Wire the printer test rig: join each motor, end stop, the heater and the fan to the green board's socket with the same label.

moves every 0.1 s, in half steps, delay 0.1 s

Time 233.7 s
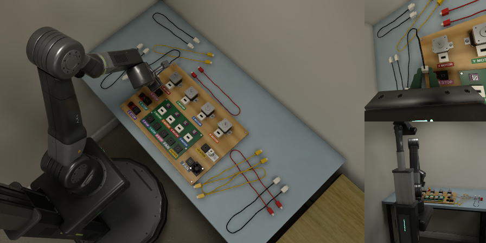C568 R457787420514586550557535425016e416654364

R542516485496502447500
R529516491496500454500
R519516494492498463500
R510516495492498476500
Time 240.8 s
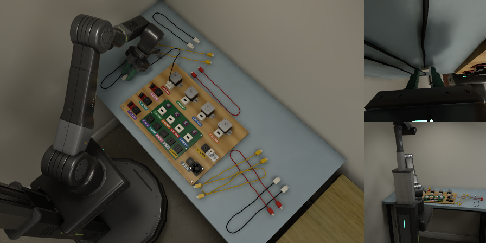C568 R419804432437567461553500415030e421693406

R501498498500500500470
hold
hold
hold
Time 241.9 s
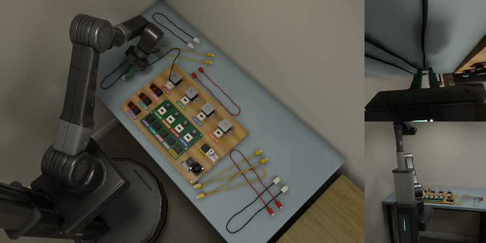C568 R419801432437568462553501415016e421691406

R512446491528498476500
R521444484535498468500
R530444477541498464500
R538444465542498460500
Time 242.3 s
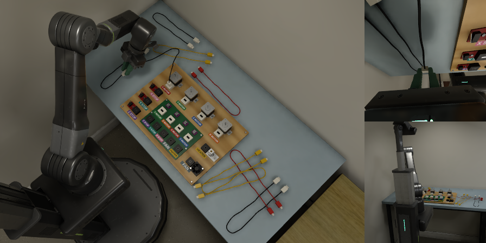C568 R422790430452585479554510417016e415674393

R547450453540498459500
R559456438539500459500
R567462429537502458500
R570470419534502459500
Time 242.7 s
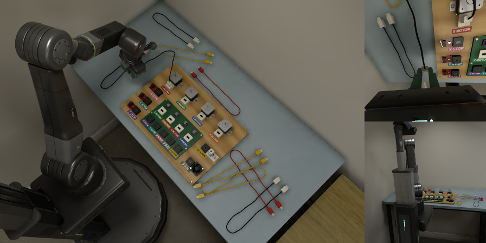C568 R434780419480598507559518421016e408654369

R571476415529504462500
R573484412524506464500
R573490412522508463500
R575498410517508464500
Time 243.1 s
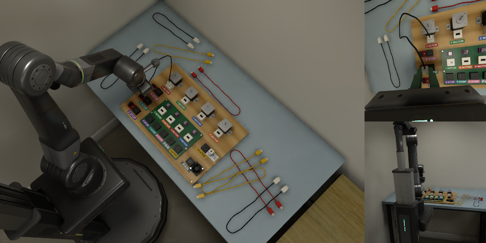C568 R449775401508596528562518423016e404645349

R573502410515508465500
R575510410512508466500
R573520410510508466500
R572534414509504465500
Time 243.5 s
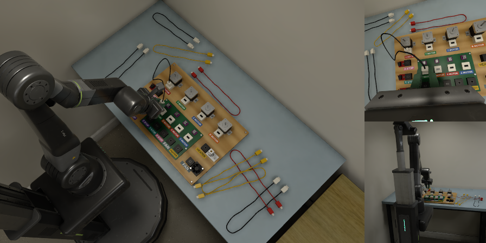C568 R465776382533586538561511422016e405644340

R566546418507498464500
R550558439506494472500
R530562464505494481500
R513554483501496492500
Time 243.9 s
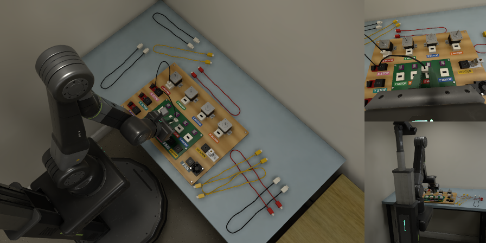C568 R477786368550575544564501424016e425651347

R503540492497498501500
R499520497
hold
R500500500
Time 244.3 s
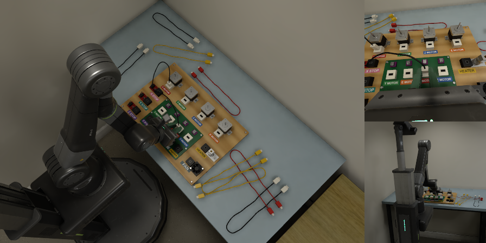C568 R478793366550574544566500425016e438659353

R500500500
hold
hold
R497500501
hold
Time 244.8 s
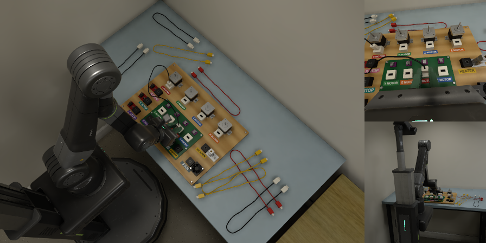C568 R478793366550575544566500424016e438659353

hold
hold
R498504499500502500500
R497506501
R497508501
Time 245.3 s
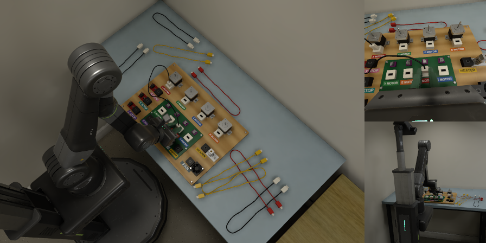C568 R478794366551575543565500424016e439659354

R498508499
R498512499
R498514499
R498518499
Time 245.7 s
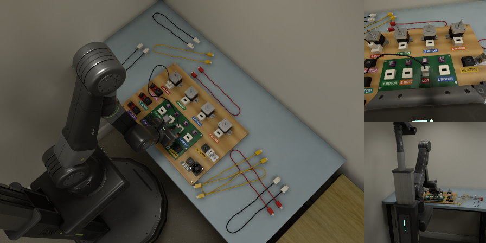C568 R478796367551574544565500424016e441661356

R500524500499500502500
hold
R500514500
hold
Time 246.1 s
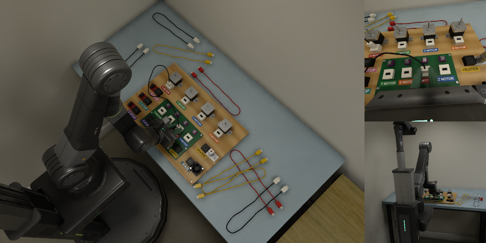C568 R478797366552573545565500424016e444664357

hold
R498506499
R498498499
hold
hold
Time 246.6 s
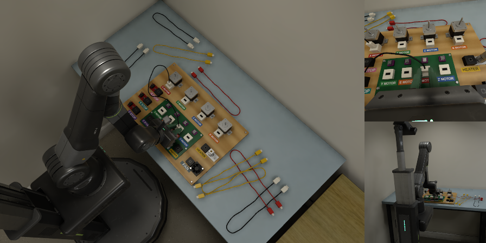C568 R478797367551574544565500424016e443663357

R498498499500500500514
hold
hold
hold
R498496499
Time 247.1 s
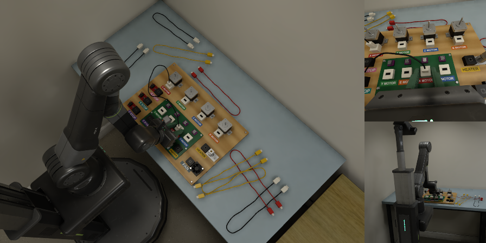C568 R478797367551574544565500424030e442663357

R496480499501498498500
R492462499498492495500
R490454503488480491500
R493456514480468491500
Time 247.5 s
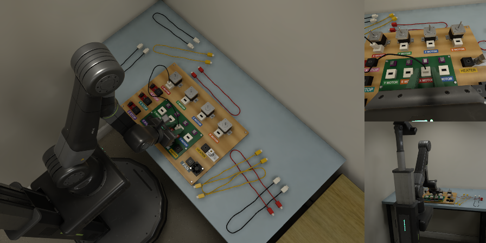C568 R477793366551574545567499426030e438659354

R499460527474460490500
R505462540471454487491
R509468552469452486500
R513474562469452486500
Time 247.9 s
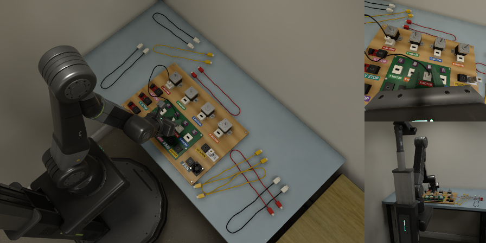C568 R477784372544578544584481449030e425650347

R519478571469454485500
R522482578469454485500
R524488585469456485500
R528492587468456482500
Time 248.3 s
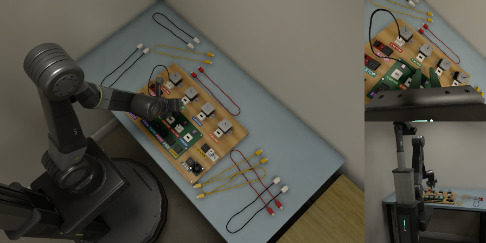C568 R481779387538583540592463488021e419649348

R528494591466456481500
R531496595466458481500
R535498598464460481500
R535502598463462478500
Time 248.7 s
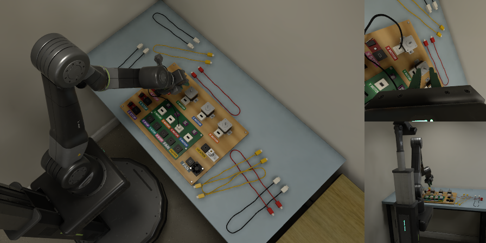C568 R487778407538587531584453528021e420653359

R536506594462464475500
R535508590461466477500
R533510584460470477500
R531514577458472476500
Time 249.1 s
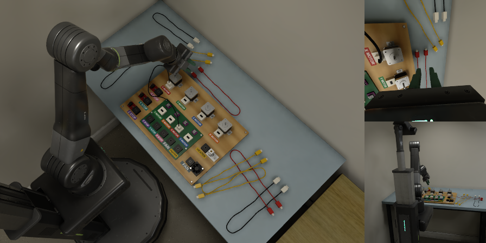C568 R495780428546587516563455563021e424662374

R527520565456472475500
R525522554453476476500
R522526540453478476500
R517528530453480478500
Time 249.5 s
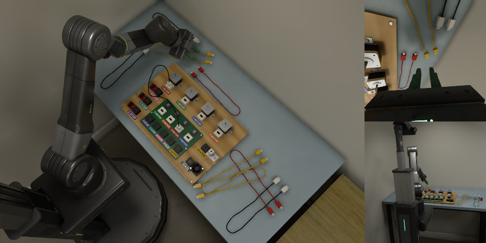C568 R501784443560580498541471587021e425676390

R511526517458486480500
R506524507467490486500
R504524501479494492500
R502526501490498498500
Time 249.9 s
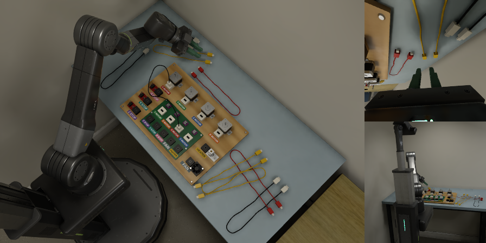C568 R504790448571568482528496596021e426689402

R501518498
hold
hold
hold
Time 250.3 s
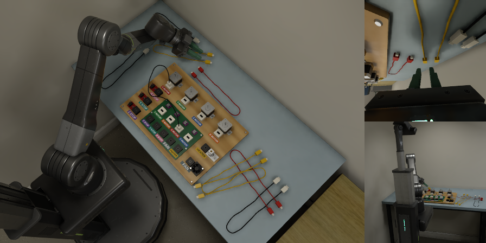C568 R504794448572566480527500596021e427693404

hold
hold
R501498498
hold
R501498496
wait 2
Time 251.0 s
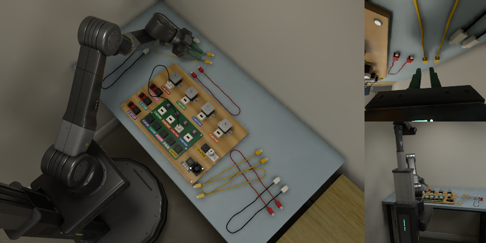C568 R504794448572567480527500596021e427693404

hold
R510506495500500500507
R522516493
R527518491502498501500
R524516492
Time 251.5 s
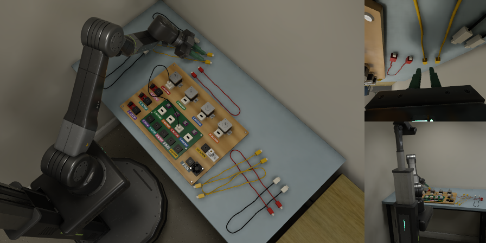C568 R507797447572567480527500596021e429694404

R520524492
R515532495
R508528495
R504516495
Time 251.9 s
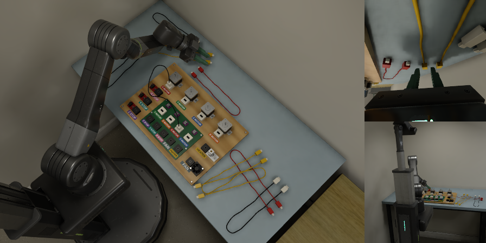C568 R511802446572567481526500596028e433698404

R501508496
hold
hold
R500498500500500500472
hold
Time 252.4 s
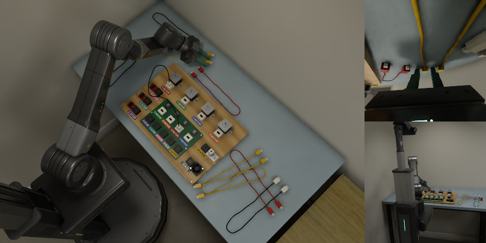C568 R512804446572567481526500596028e433700405

R499498497
hold
hold
hold
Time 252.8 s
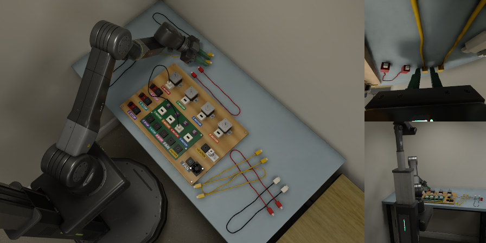C568 R512804446572567481526500596014e433700405

hold
hold
R499476497503500499500
R497456497508502501500
R492452497521508508500
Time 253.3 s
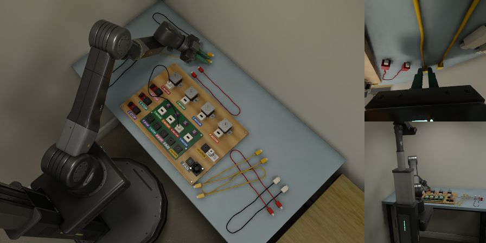C568 R512801446572567482526498596013e433699404

R491458497532516516500
R485460495541520521500
R477458492547522524500
R471460487549524524500
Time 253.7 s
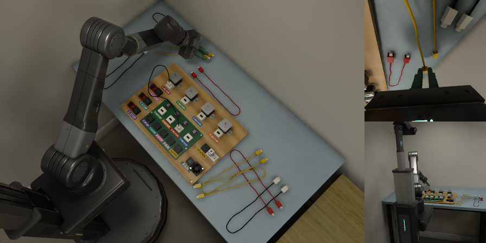C568 R509792446561579492539478589013e431687398

R466462483548526526500
R460466477546528525500
R454468475546528525500
R449474471544530527500
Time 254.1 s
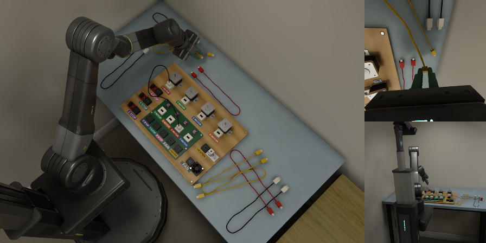C568 R501784442546588512561459568013e428673386

R444476467544530527500
R439480463542532526500
R437482458540534525500
R433488456537536526500
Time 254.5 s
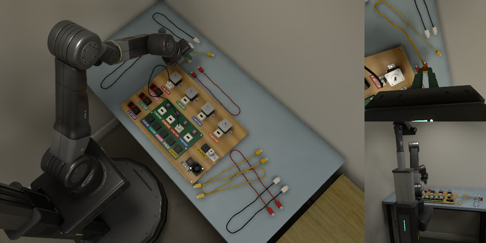C568 R489780434534589532582456536013e423662375

R432492454537538526500
R432496454536540524500
R432500454534542523500
R434506454532544522500
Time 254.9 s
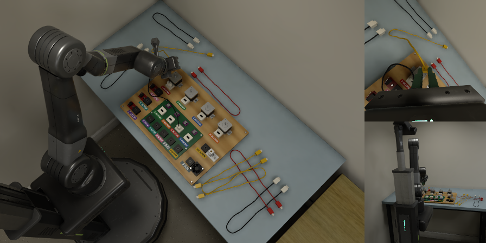C568 R474778425530583547594467498013e416654365

R440510455528544521500
R445516459527546519500
R452522463525550518500
R462528469522552515500
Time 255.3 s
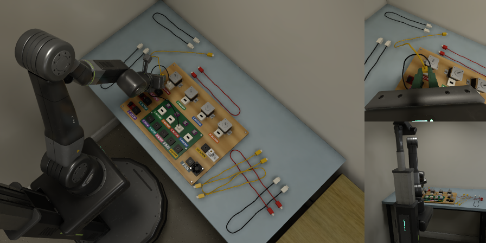C568 R462781415535577553591486460013e411651361

R472532473519552511500
R482534480514548507500
R490532486509538505500
R496532492502522505500
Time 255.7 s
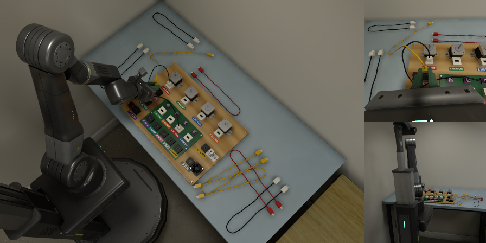C568 R457788410549573547570499429013e409654367

R498530495499508504500
R497518497497502501500
hold
hold
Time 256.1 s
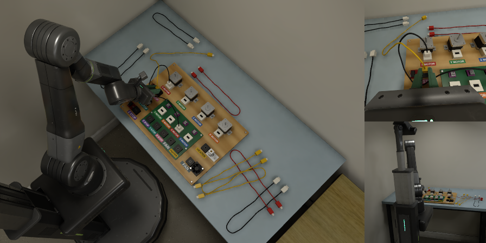C568 R456793410551574543565500424013e411657374

hold
R501502498
R501506498501500503500
R500510500
R501510498
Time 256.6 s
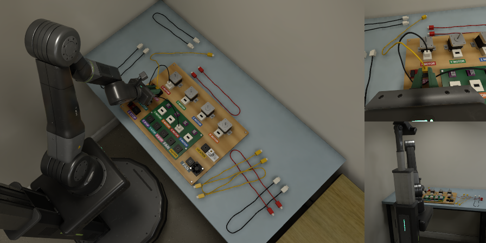C568 R456794410550575544565501424013e411658374

R499510497
R498512499
R500518500
R501520498
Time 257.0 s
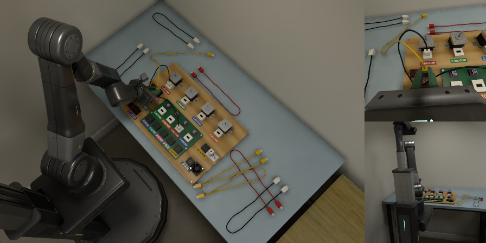C568 R456796410550574544565501424013e412660377

R501516498
hold
hold
R501504498
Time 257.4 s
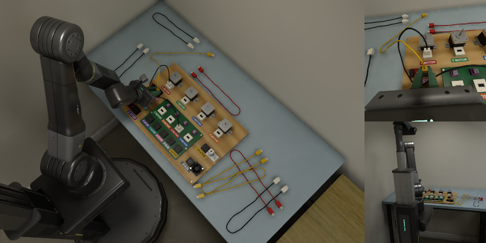C568 R456797410551574545565501424013e412661379

R501498498
R501496498
hold
hold
